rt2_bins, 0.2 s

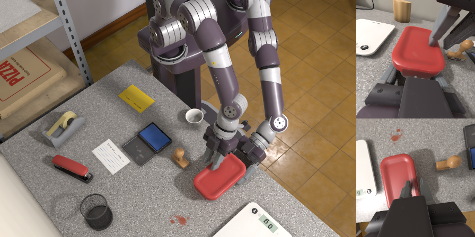R 456 -364 80, 3 -42 -91, -100 1 -3, 26. L 501 -321 18, 0 -94 -34, -100 0 0, 77. Camera 912 -818 1233, -46 35 -82, 66 75 -6

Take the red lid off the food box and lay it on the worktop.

0 128 128 128 128 128 128 254 128 128 128 128 128 128 73
